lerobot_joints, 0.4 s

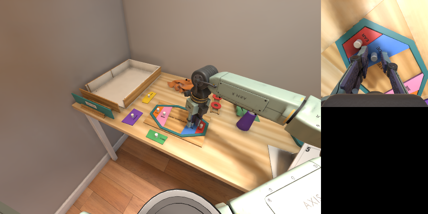R joints 58 107 -87 118 -73 85 12, 649 17 34, 0 0 -100, -73 68 0, 27. Torso joints 556. Base. Camera 233 28 510, 68 25 -69, 34 -94 0
{"j1.pos": 58.2, "j2.pos": 107.2, "j3.pos": -86.8, "j4.pos": 117.7, "j5.pos": -73.2, "j6.pos": 85.1, "j7.pos": 12.2, "grip.pos": 23, "t1.pos": 556.0, "forward.pos": 0.0, "left.pos": 0.0, "turn_left.pos": 0.0}

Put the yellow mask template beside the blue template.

{"j1.pos": 58.4, "j2.pos": 107.7, "j3.pos": -85.9, "j4.pos": 117.4, "j5.pos": -72.3, "j6.pos": 85.7, "j7.pos": 12.0, "grip.pos": 23, "t1.pos": 556.0, "forward.pos": 0.1, "left.pos": -0.2, "turn_left.pos": 0.0}
